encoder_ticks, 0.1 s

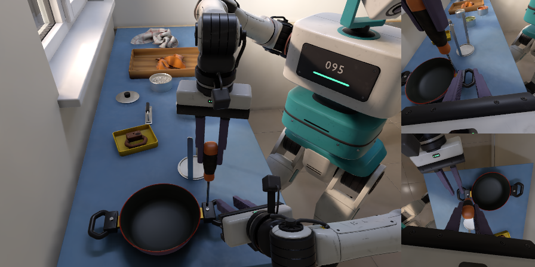R joints 115 6 -101 56 -65 97 7, 542 -40 246, 1 0 -100, 67 -74 0, 29. L joints 78 22 -76 55 -51 84 -88, 522 9 119, -32 -74 -60, -90 43 -4, 30. Torso joints 264. Base. Camera 856 266 660, -53 -57 -63, -74 67 2
3360,2113,896,2682,1311,3153,2124,29,2937,2298,1179,2672,1467,3009,1051,30,264,0,0,2048

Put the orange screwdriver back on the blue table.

3344,2116,931,2680,1282,3171,1815,18,2917,2347,1229,2725,1518,2968,1093,56,265,0,0,2048
